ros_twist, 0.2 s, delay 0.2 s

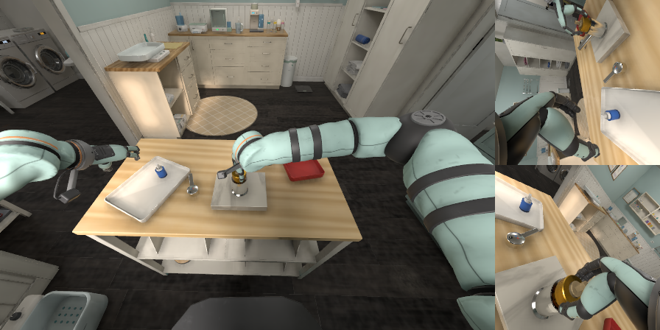R 511 21 928, -1 -1 -100, 96 28 -1, 42, tips 13 12 105, 18 67 105, 3 66 105. L 493 360 1003, 43 37 -82, -66 76 0, 59, tips 13 -3 105, 18 -75 105, 4 -75 105. Camera 153 0 1353, 68 -1 -73, -1 -100 0

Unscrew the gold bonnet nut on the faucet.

right_twist: {linear: {x: 0.003, y: -0.003, z: 0.001}, angular: {x: -0.01, y: -0.01, z: 1.92}}
right_gripper: {position: 0.027}
right_thumb: {thumb_x: 0.000, thumb_y: 0.000, thumb_z: 0.000}
right_index: {index_x: 0.000, index_y: 0.000, index_z: 0.000}
right_middle: {middle_x: 0.000, middle_y: 0.000, middle_z: 0.000}
left_twist: {linear: {x: 0.000, y: 0.001, z: 0.000}, angular: {x: 0.00, y: 0.00, z: 0.00}}
left_gripper: {position: 0.059}
left_thumb: {thumb_x: 0.000, thumb_y: 0.000, thumb_z: 0.000}
left_index: {index_x: 0.000, index_y: 0.000, index_z: 0.000}
left_middle: {middle_x: 0.000, middle_y: 0.000, middle_z: 0.000}
